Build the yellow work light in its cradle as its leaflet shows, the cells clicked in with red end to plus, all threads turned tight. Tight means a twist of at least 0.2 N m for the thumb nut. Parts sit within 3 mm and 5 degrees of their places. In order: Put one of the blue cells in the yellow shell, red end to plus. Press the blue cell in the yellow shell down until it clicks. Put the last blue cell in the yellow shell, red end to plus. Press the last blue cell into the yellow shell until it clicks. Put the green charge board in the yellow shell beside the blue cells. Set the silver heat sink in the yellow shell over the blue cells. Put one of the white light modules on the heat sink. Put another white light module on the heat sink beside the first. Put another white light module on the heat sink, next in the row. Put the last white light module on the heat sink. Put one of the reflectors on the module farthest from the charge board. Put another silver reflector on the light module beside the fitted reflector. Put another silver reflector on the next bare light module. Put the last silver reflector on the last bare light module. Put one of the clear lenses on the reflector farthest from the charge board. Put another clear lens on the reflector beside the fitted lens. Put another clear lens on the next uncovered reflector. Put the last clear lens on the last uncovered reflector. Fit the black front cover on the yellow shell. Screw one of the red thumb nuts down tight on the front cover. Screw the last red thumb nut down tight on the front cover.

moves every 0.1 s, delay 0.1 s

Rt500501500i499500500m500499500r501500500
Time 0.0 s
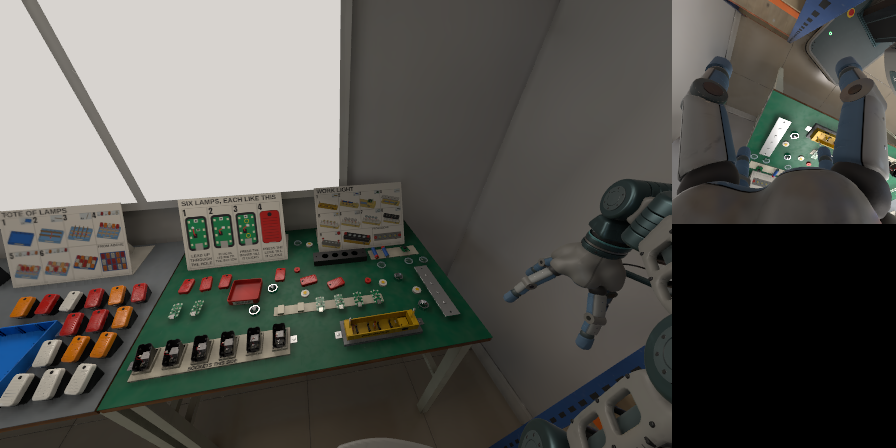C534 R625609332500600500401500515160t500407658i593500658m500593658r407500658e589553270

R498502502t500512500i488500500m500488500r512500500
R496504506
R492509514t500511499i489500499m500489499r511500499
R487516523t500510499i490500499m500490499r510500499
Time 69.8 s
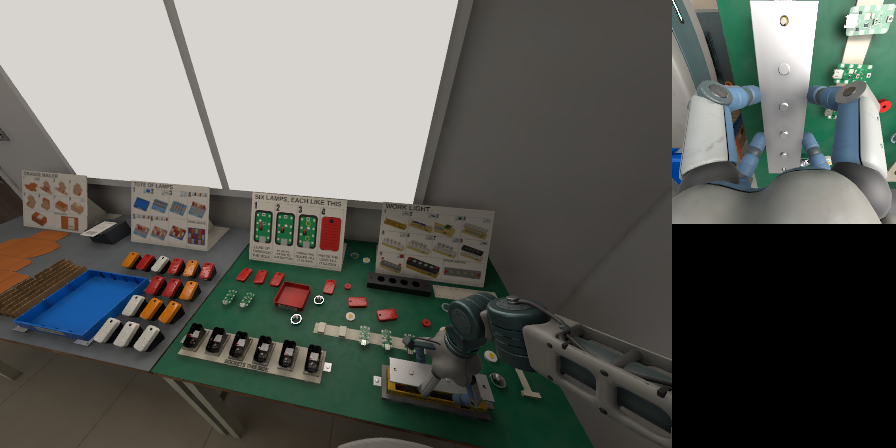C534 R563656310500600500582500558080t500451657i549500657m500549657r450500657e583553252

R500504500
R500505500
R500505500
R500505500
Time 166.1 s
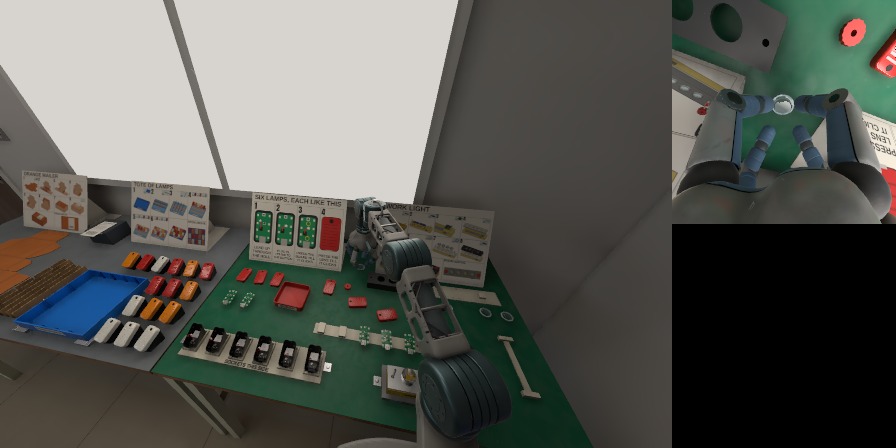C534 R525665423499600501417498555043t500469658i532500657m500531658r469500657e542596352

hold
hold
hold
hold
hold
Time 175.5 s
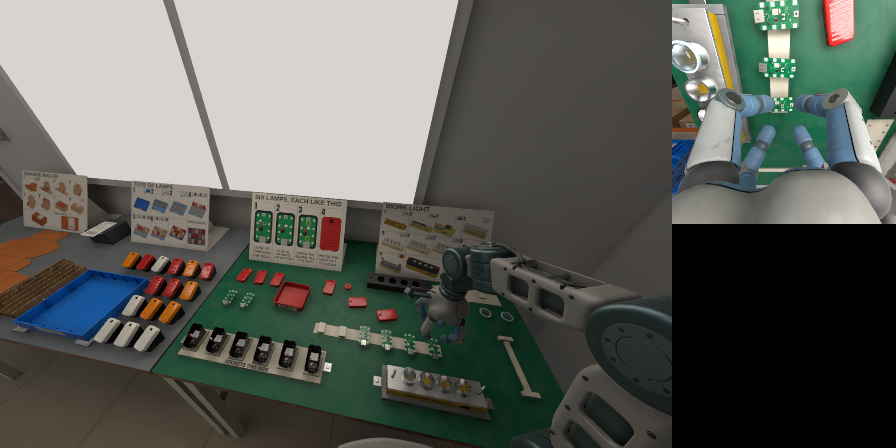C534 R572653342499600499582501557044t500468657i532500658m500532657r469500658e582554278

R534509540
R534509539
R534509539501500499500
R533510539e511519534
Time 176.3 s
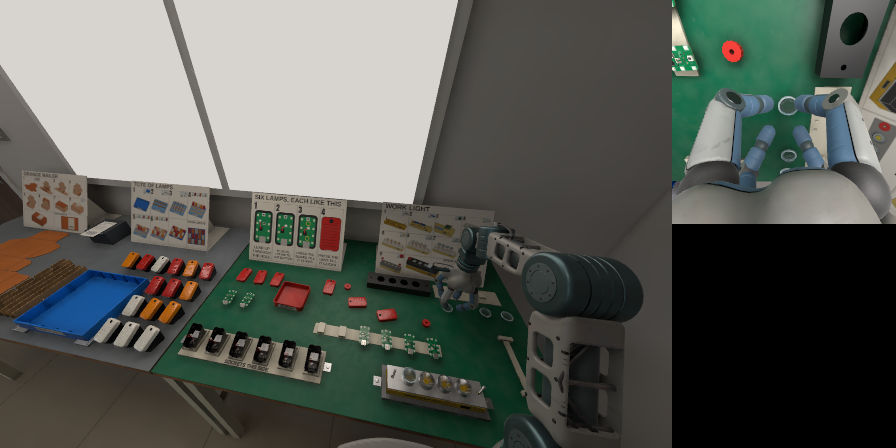C534 R598662372499600499582501557044t500468657i532500658m500532657r469500658e589566307

hold
R499502500
hold
hold
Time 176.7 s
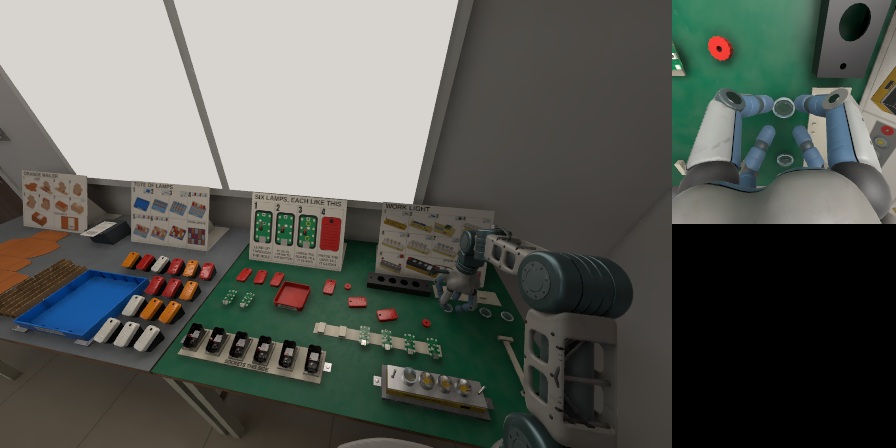C534 R599665373500600500582500557044t500468657i532500658m500532657r469500658e589568309

hold
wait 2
R500503500
R500506500
R500511500
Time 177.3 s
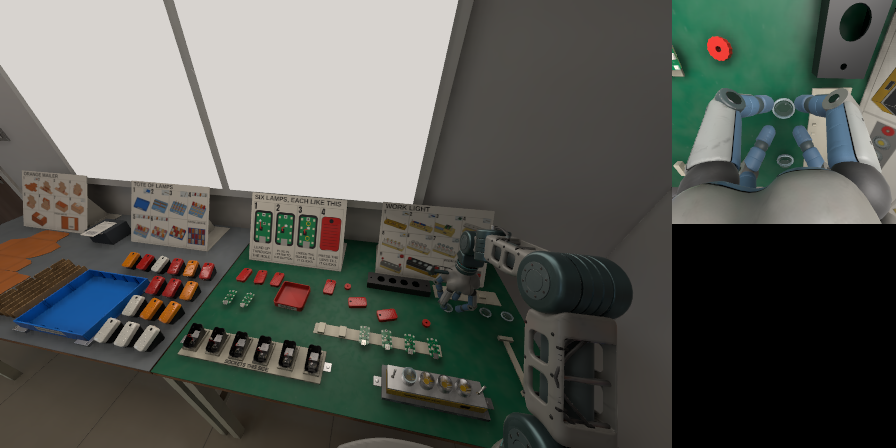C534 R599666373500600500582500557044t500468657i532500658m500532657r469500658e589568309

R500513500
R500512500
R500508500
hold
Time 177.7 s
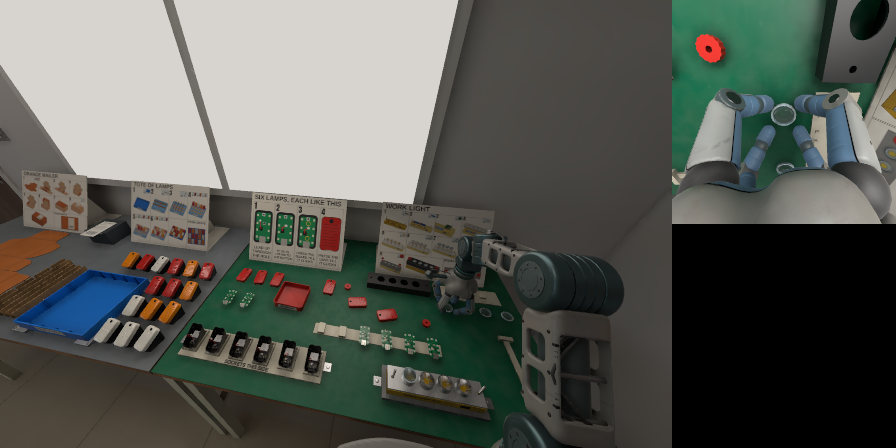C534 R599671373500600500582500557044t500468657i532500658m500532657r469500658e589569311

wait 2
Rt500505500i494500500m500495500r506500500
hold
Ri494500500r506500500
Rt500505500i494500500m500495500r506500500
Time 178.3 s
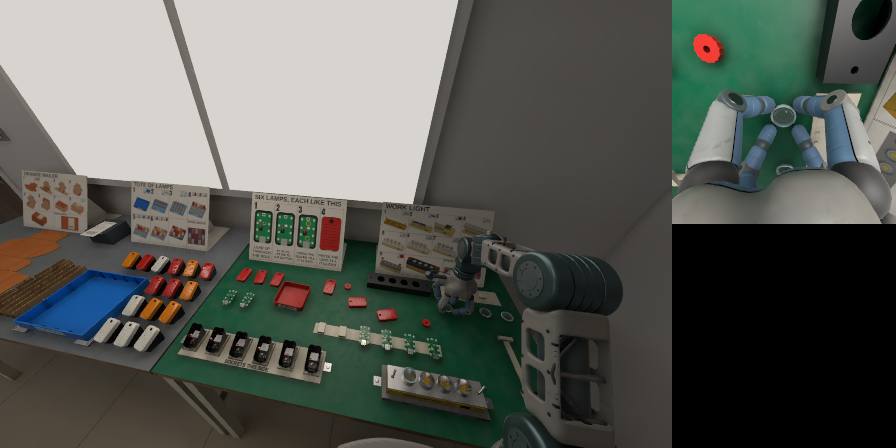C534 R599671373500600500582500557038t500472657i528500658m500529657r472500658e590570311

Rt500505500i494500500m500495500r506500500
Rt500505500i494500500m500495500r506500500
Rt500499500i499500499m500495500r500500499
Rt500499500m500495500r500500499
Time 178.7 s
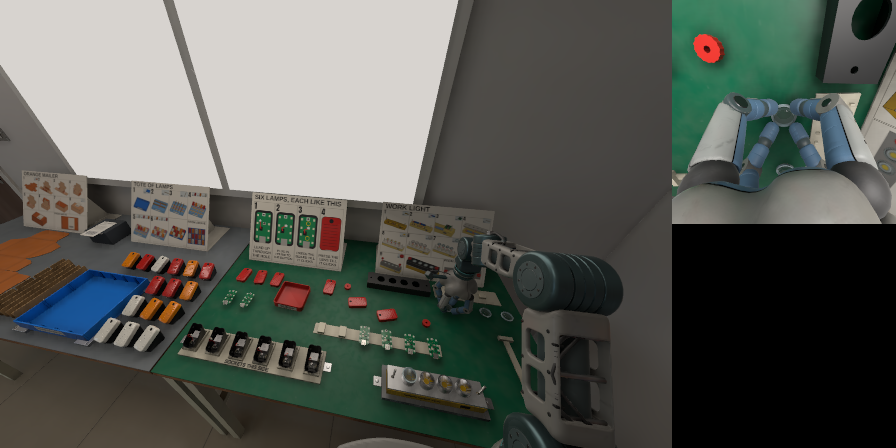C534 R599671373500600500582500557028t500477658i524500659m500523658r477500659e590570311

Rt500504498i492500497m500496498r508500497
Rt500507498i488500496m500494497r512500496
Ri490500497
Rm500494497r509500497
Rt500506498i490500496m500493497r510500496
Rt500507497i489500495m500492496r511500495
Ri488499495m500491496r512499495
Rt500508496i487499494m500490495r513499494
Rt500509496i485499493m500489494r514499493
Ri484499493m500487494r516499493
R500499500
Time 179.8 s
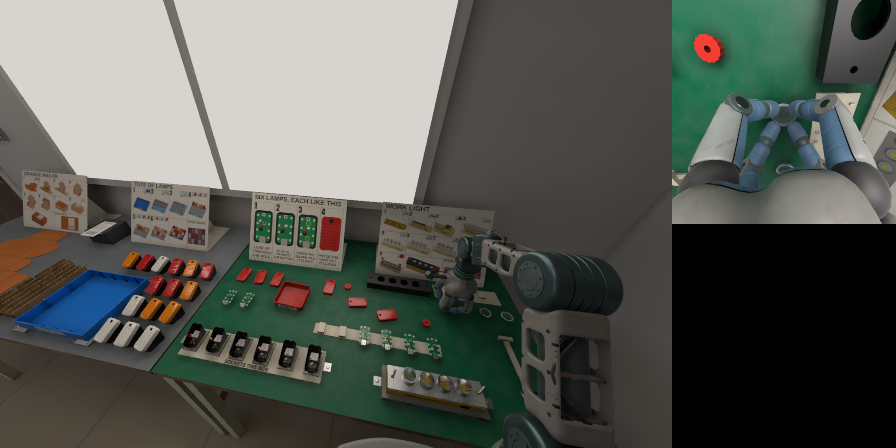C534 R599671373500600500582500557023t500478657i521500658m500520656r479500657e590570311

R500497500
R500491500
R499484499
R495474492
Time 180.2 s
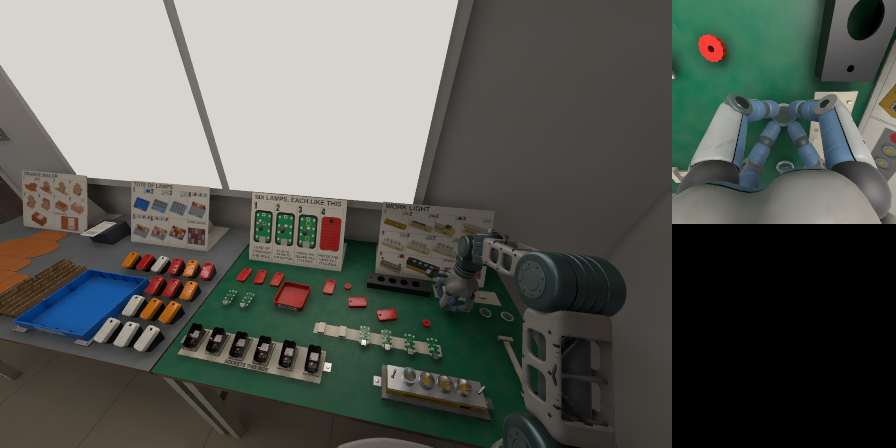C534 R599668373500600500582500557023t500478657i521500658m500520657r479500658e589569311

R489468484
R480473470
R473484460t500510496i484499493r516499493
R470490454i484499493r516499493
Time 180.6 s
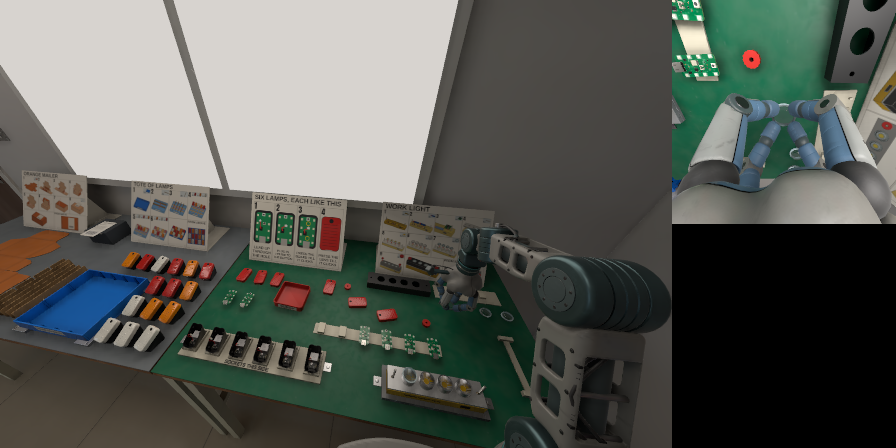C534 R592657364500600501582499557023t500478657i521500658m500520657r479500658e587562301

R468492453i484499493r516499493
R468493453i484499492r516499492
R468493453i484499492r516499492
R469493453i484498492r516498492
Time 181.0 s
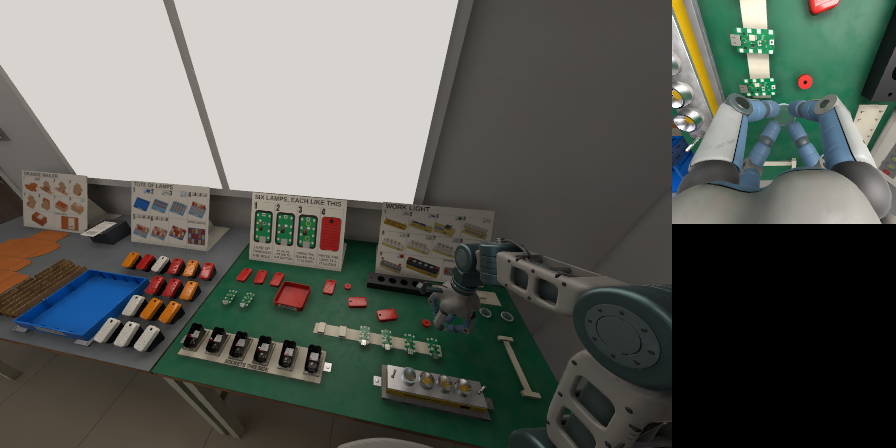C534 R579654344501600501582499557023t500479657i521500658m500520657r479500658e583555282

R469493453i484498492r516498492
R468493453i484498492r516498492
R468493454i485498492r516498492
R470495457i485498492r516498492
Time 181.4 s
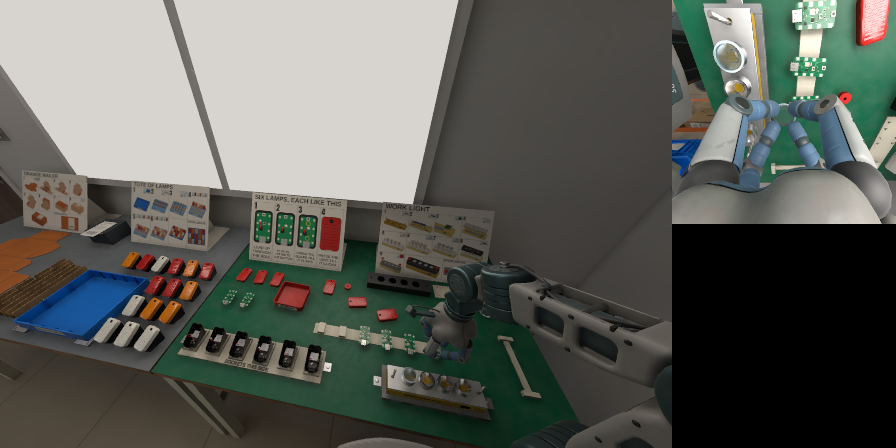C534 R566651324501600501582499557023t500479657i521500658m500520657r479500658e584552264

R474499462i485498493r516498493e509500479
R484506476i485498493r515498492
R493511490i485498493r516498492
R498510499i485498493r516498492
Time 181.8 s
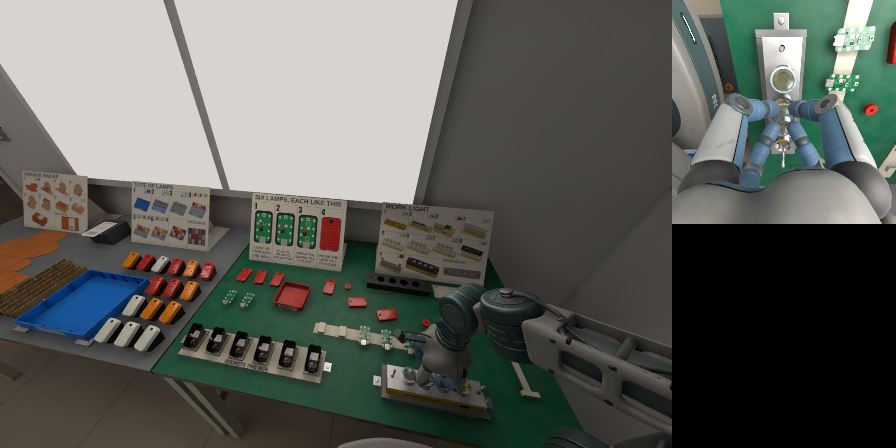C534 R557652312501600501582499557023t500479657i521500657m500520657r479500658e588553255

Ri485498493r515498492
Ri485498493r515498492
Rt500510495i485498493r515498492
Ri485498493r515498492
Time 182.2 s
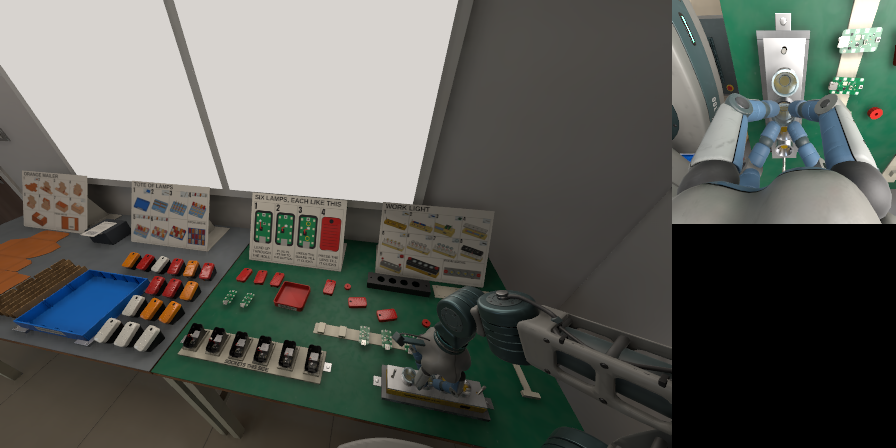C534 R557653311500600500582500557023t500479657i521500657m500520657r479500657e588553256

Ri485498493r515498492
Ri485498494r515498493
Ri485498493r515498493
Ri485498493r515498493
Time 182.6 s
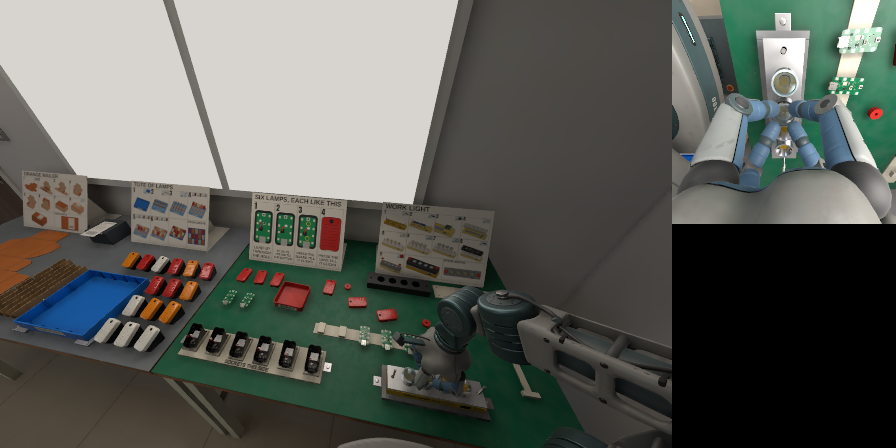C534 R557653311500600500582500557023t500479657i521500658m500520657r479500657e588553256

Ri485498493r515498493
Ri485498493r515498493
R500501500i485498493r515498493
R500504501i485498493r515498493
R500507501i485497493r515498493
R500507500i485497493r515497493e494500502
R500505500i485497493r515497493
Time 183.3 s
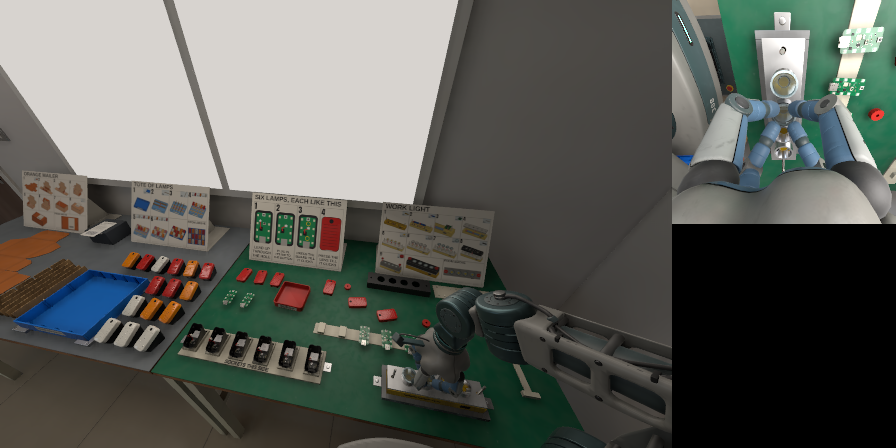C534 R557655311500600500582500557023t500479657i521500658m500520657r479500657e587553257

Ri485497493r515497493
Ri485497493r515497493
Ri485497493r515497493
Ri485497493r515497493
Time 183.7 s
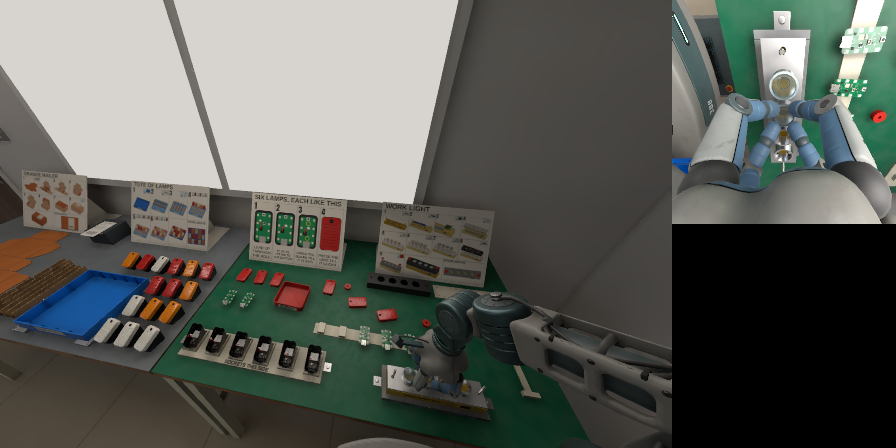C534 R557656311500600500582500557023t500479657i521500658m500520657r479500657e586552257

Rt500507497i488498495m500490495r511498495
Rt500502499i496499499m500497499r504499499
R500500500t500499500i501500500m500501500r499500500
R500499500t500497500i503500500m500503500r497500500
R500498500t500495500i505500500m500505500r495500500
R500493500t500491500i510500499m500510500r489500499
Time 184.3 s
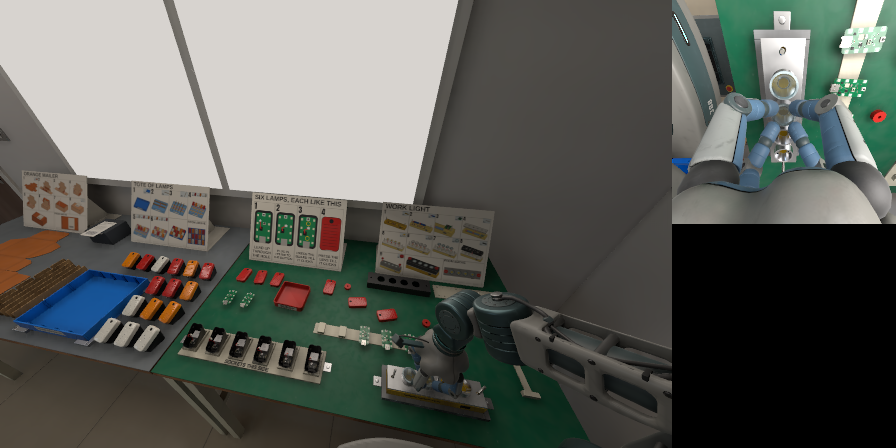C534 R557656311500600500582500557027t500477657i523500658m500522657r478500658e586552257

R502488501t500493500m500508500r491500499
R509481506i505500500r494500500
R517479514m500502500
R528489522
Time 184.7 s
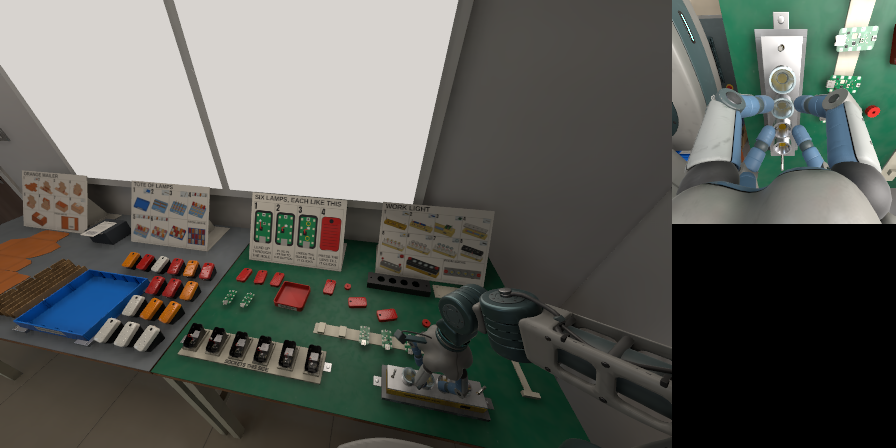C534 R559651312500600500582500557043t500469657i532500657m500530657r468500657e587553254

R537501529
R542507532r501500500
R543508533
R542508532
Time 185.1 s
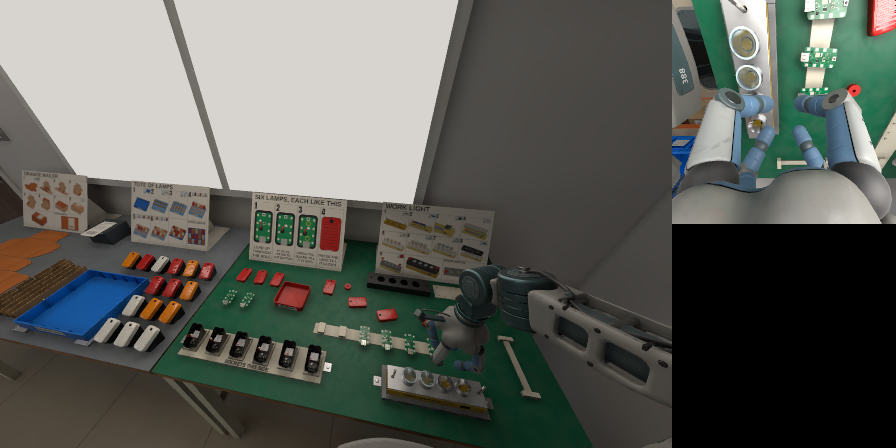C534 R573649324499600500582501557044t500468657i532500658m500531657r468500657e585553260

R542509533
R542508533
R542508533
R541508533
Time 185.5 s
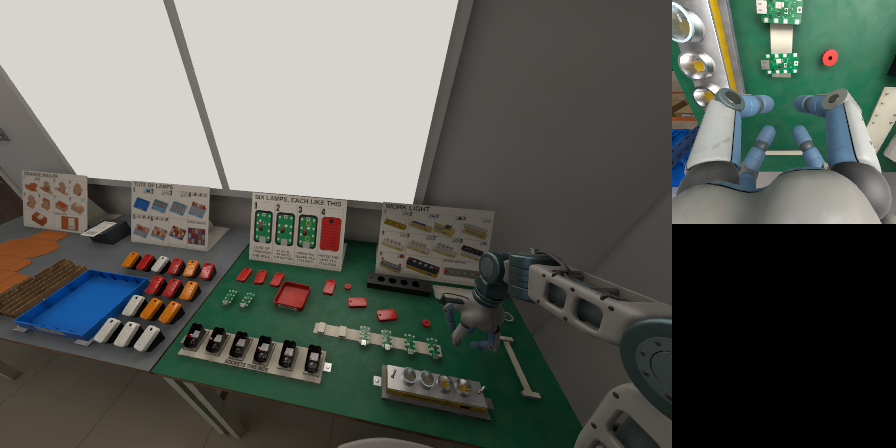C534 R591652337499600499582501557044t500468657i532500658m500531657r469500657e587555274

R541508533
R541508533
R542509533e518519532
R542509534e519521532
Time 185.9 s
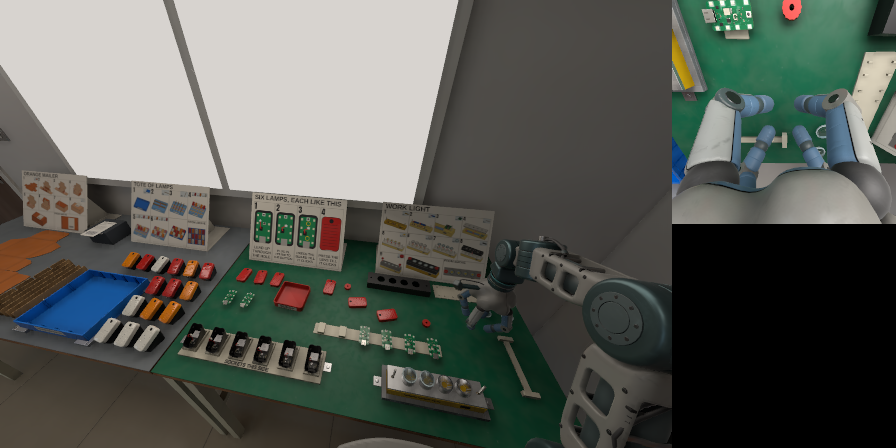C534 R609656351499600500582501557044t500468657i532500658m500531657r469500657e593560288

R541509532e519522532
R536511529e517521529
R529515524
R516515515
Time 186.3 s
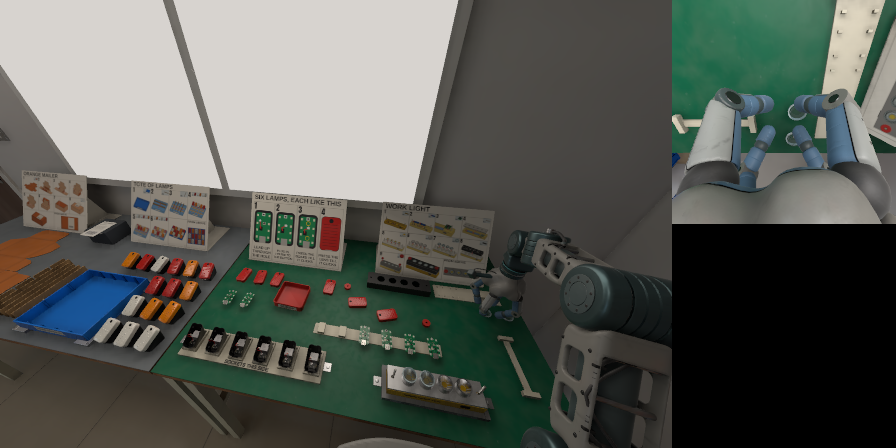C534 R626660364499600499582501557044t500468657i532500658m500531657r469500657e601569302

R505514507
R500508502
hold
hold
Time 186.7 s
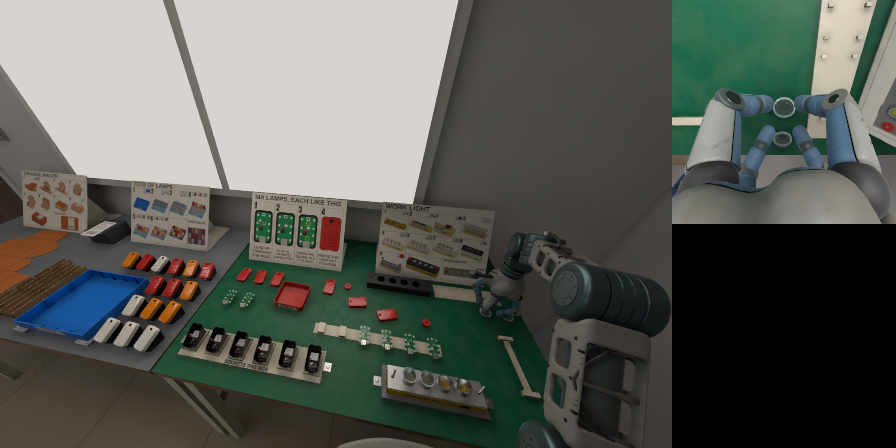C534 R630665368500600500582500557044t500468657i532500658m500531657r469500657e604573307

hold
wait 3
R500503500
R500506500
R500510500
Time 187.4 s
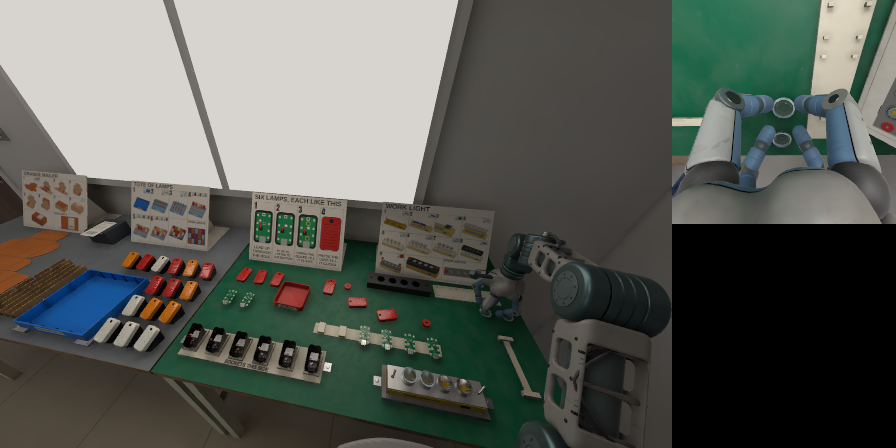C534 R630665368500600500582500557044t500468657i532500658m500531657r469500657e604573307

R500513500
R499511500
R499508500
R500504500
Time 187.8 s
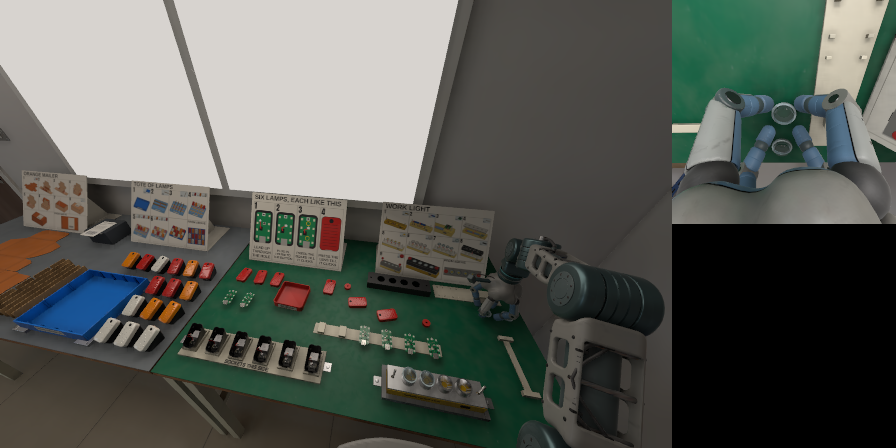C534 R630670368500600500582500557044t500468657i532500658m500531657r469500657e604575308

hold
hold
hold
Rt500504501i494500500m500496501r505500500
hold
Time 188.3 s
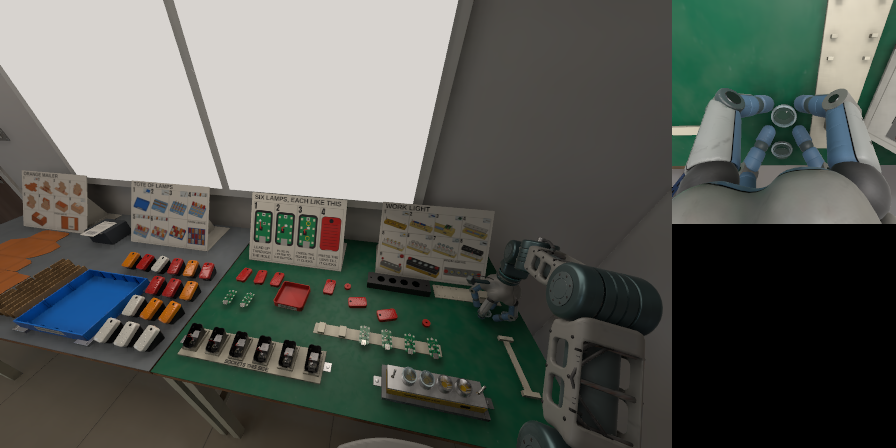C534 R630671368500600500582500557044t500468657i532500658m500531657r469500657e604575308

Rt500504500i494500500m500496500r505500500
Rt500506500i494500500m500494500r505500500
Rt500506500i494500500m500494500r505500500
Rt500505500i494500500r505500500
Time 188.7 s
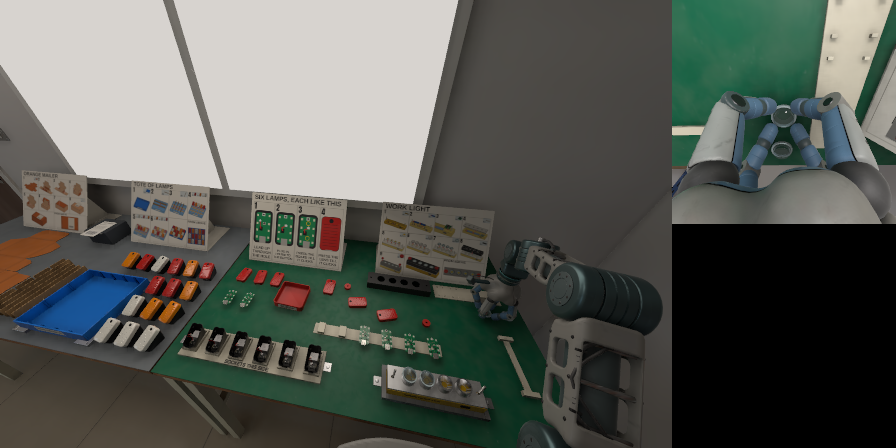C534 R630671368500600500582500557032t500475658i524500658m500525658r475500657e604575308

Rt500501499i498500499m500499499r501500499
Rt500505498i493500497m500493497r507500497
Rt500506497i491500495m500491496r509500496
Rt500505498m500492497r508500497
hold
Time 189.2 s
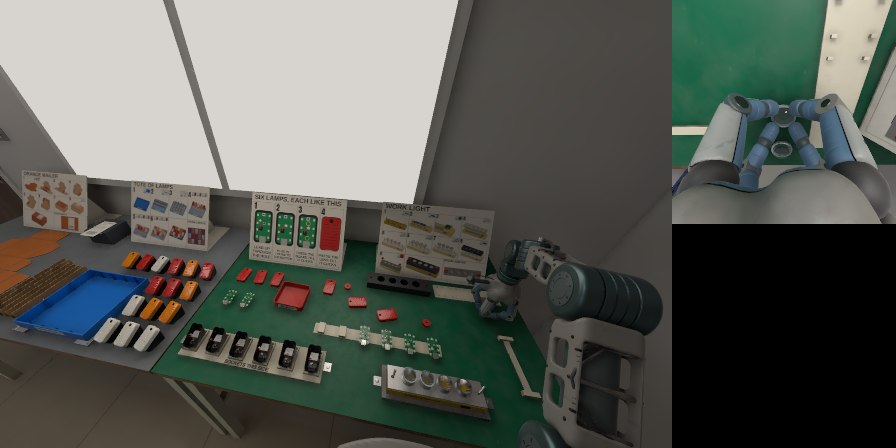C534 R630671368500600500582500557025t500478657i521500657m500522657r477500657e604575308

Rt500504498i492500497m500493497r507500497
Rt500505498i491500496m500492496r509500496
Rt500506498i490500496m500490496r510500496
Rt500506497i489500495m500489495r511500495
Rt500507497i488500495m500488495r512500495
Rt500508497i487500494m500487494r513500494
R500500500
R500499500
R500496500
R500491500
R499484499
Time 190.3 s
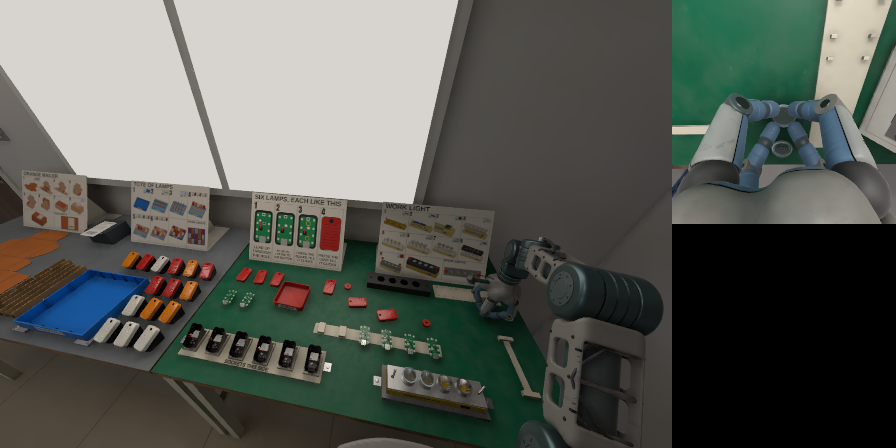C534 R630670368500600500582500557023t500479657i520500657m500521657r478500657e604575308

R493475494
R486468487
R475474476
R465484467
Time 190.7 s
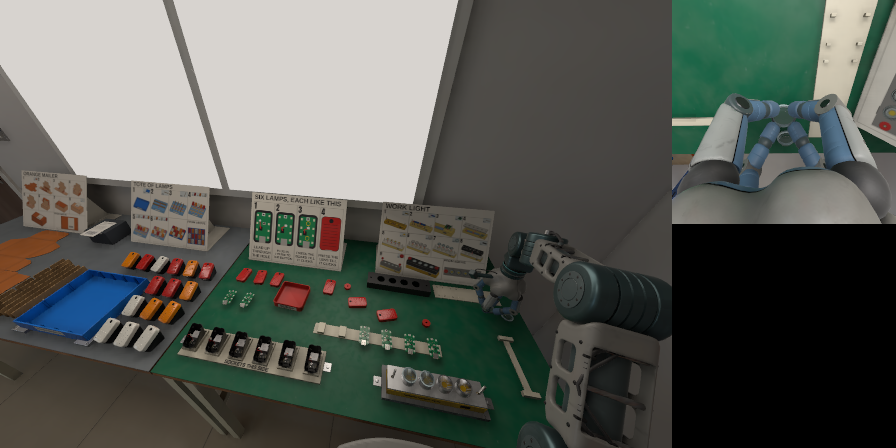C534 R627661366500600501582500557023t500479657i520500657m500521657r478500657e601569303

R460491462
R459493462
R459494462
R459493462
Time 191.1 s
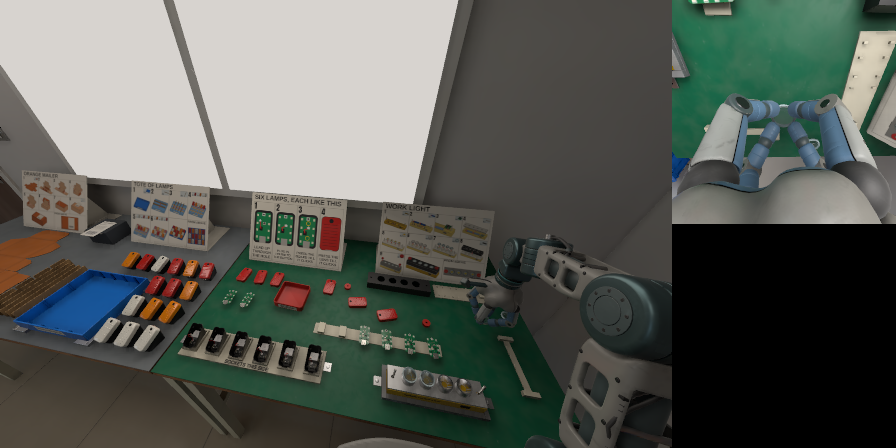C534 R612655351501600501582499557023t500479657i520500657m500521657r478500657e593559287

R458493461
R459494461
R459494462
R459494462
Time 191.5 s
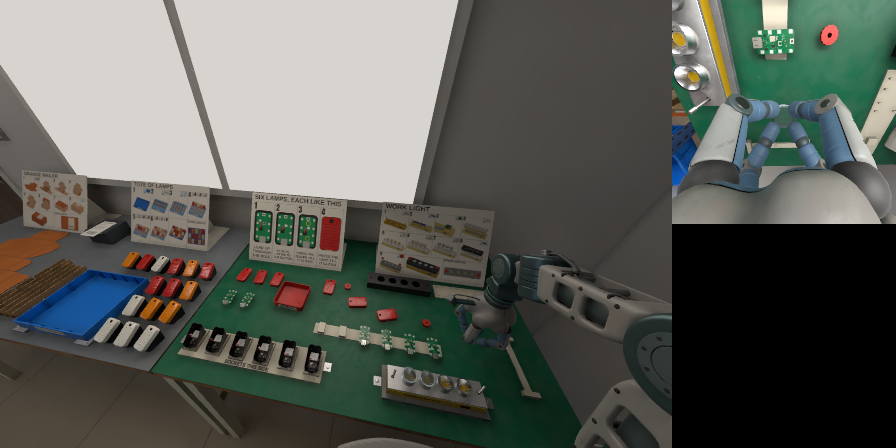C534 R594653334501600501582499557023t500479657i520500657m500521657r478500657e587554270

R458494462
R459494462
R462496465e504499472
R467500470e504499480
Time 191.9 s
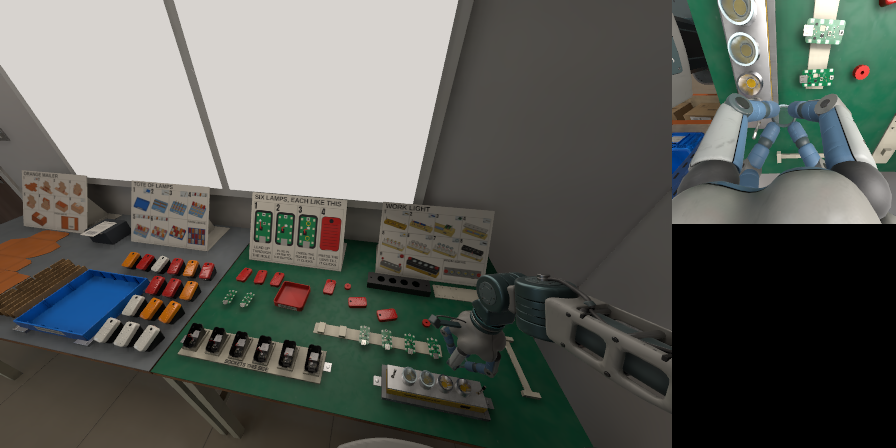C534 R577650318501600501582499557023t500479657i520500657m500521657r478500657e586553253

R479506481
R491511493
R498509499
hold
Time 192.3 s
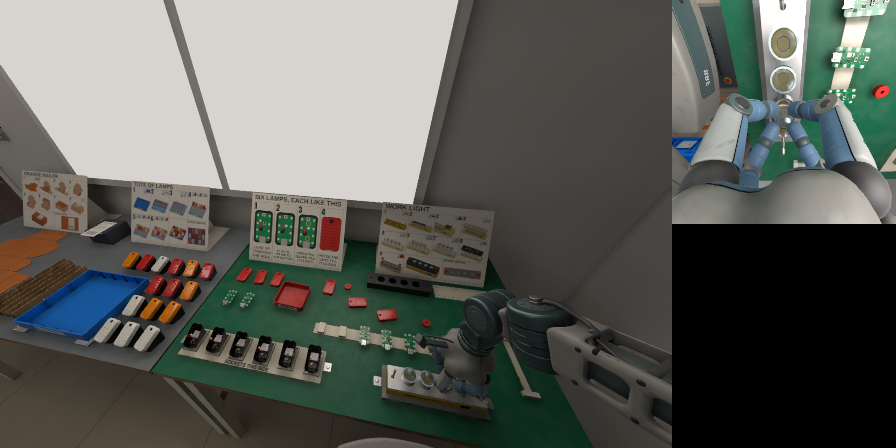C534 R568652309501600501582499557023t500479657i520500657m500521657r478500657e587553248

hold
hold
hold
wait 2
R499503501
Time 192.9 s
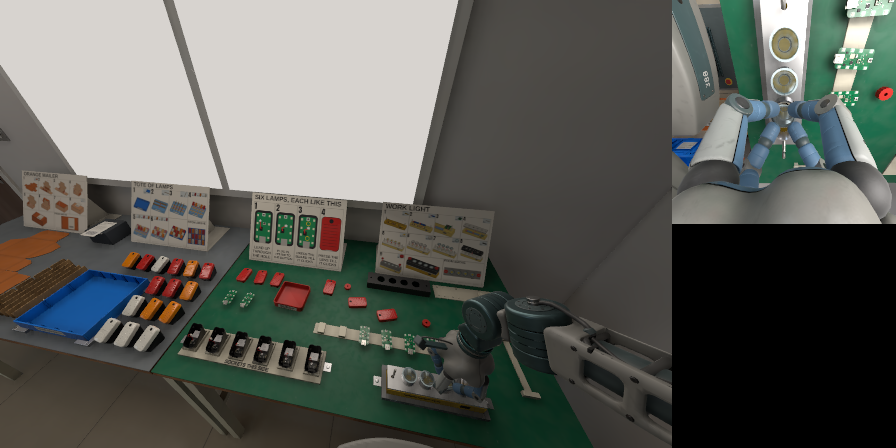C534 R568653309500600500582500557023t500479657i520500657m500521657r478500657e587553249

R499506502
R499508502
R500507500
R500504500
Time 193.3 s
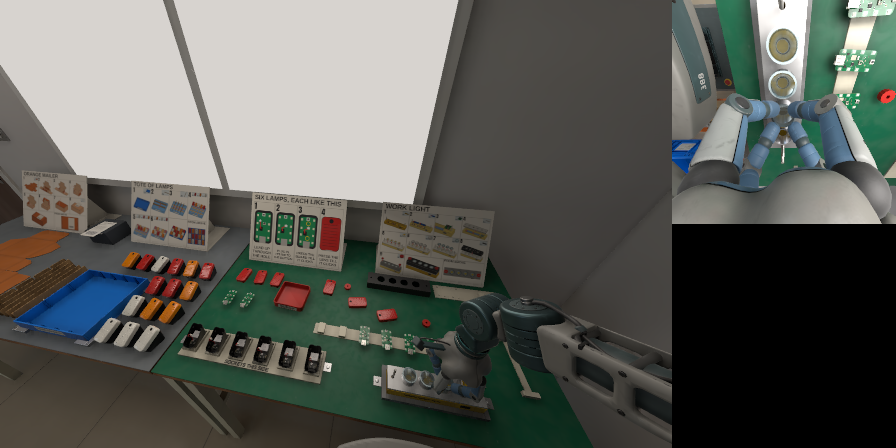C534 R568656310500600500582500557023t500479657i520500657m500521657r478500657e587553251

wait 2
Rt500504498i494500497m500494497r507500497
R500500500t500501500i501500500m500501500r501500500
R500499500t500498500i502500500m500502500r498500500
R500498500t500496500i504500500m500504500r496500500
R500493500t500491500i509500500m500508500r491500500
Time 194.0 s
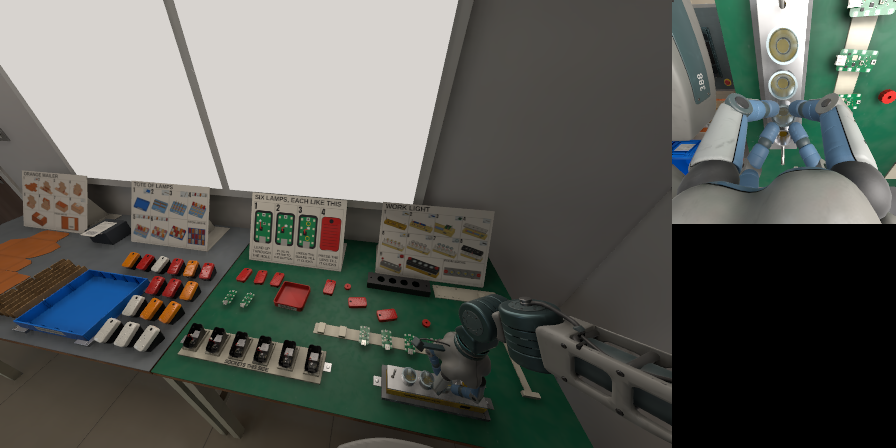C534 R568656310500600500582500557027t500478657i522500657m500523657r477500657e587553251

R501487501t500491500m500508500
R510481507t500494500
R520479514
R532489522
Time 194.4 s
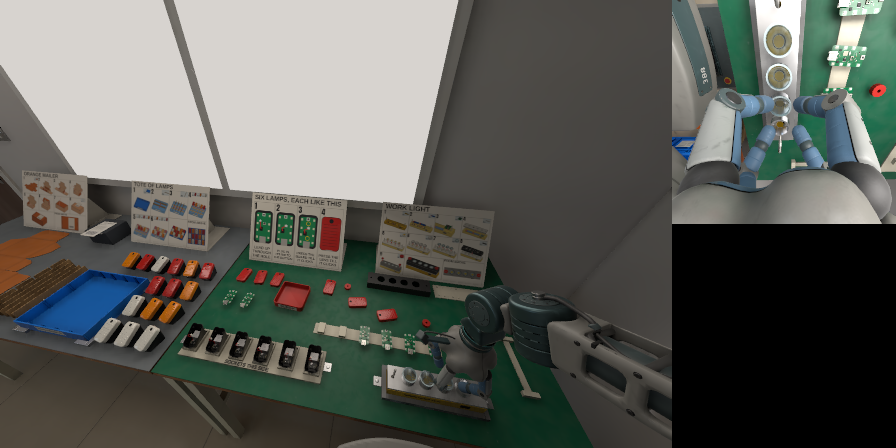C534 R571650312500600501582500557043t500469657i530500657m500531657r469500657e587553249

R540502528i501500500
R544508531
R545508531
R545508531
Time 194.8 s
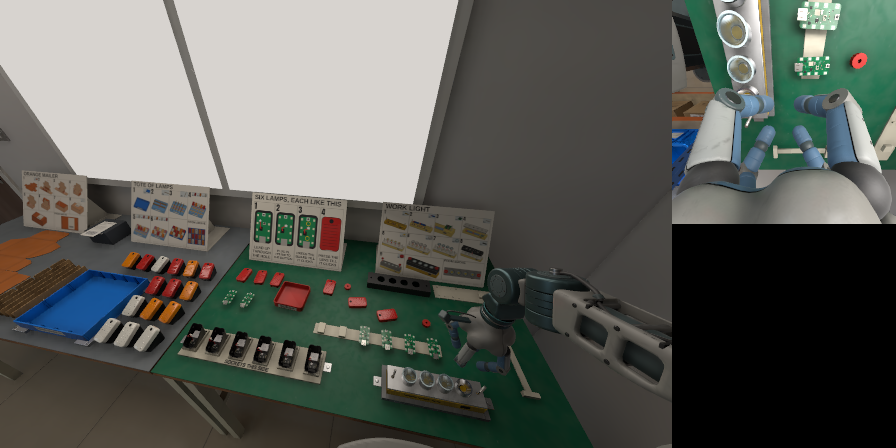C534 R587650323499600500582501557044t500468657i531500657m500531657r468500657e586553257

R545508532
R545508532e515512533
R545508531
R545508530
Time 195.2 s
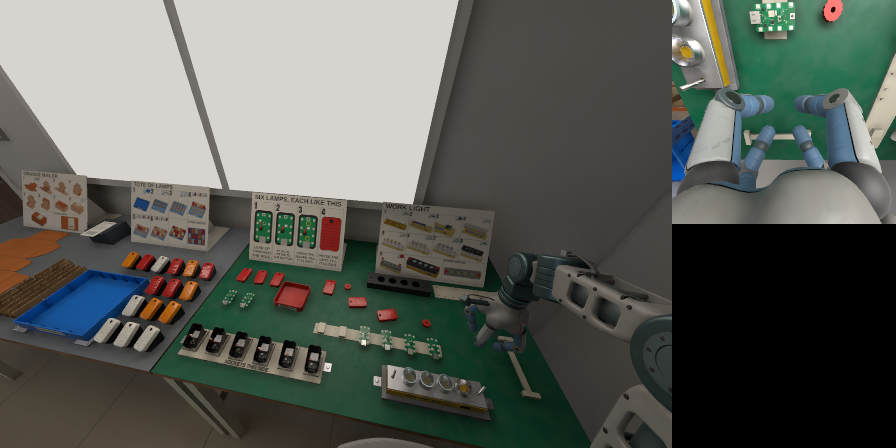C534 R607653337499600499582501557044t500468657i531500657m500531657r468500657e591556272

R544508532
R544508532
R545508532
R545508532
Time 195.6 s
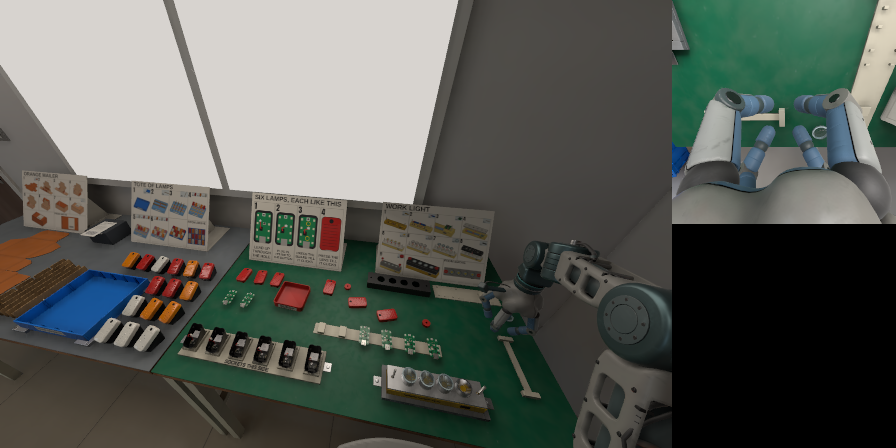C534 R626656350499600500582501557044t500468657i531500657m500531657r468500657e599562287

R543509532
R539512528
R532515524
R519515515
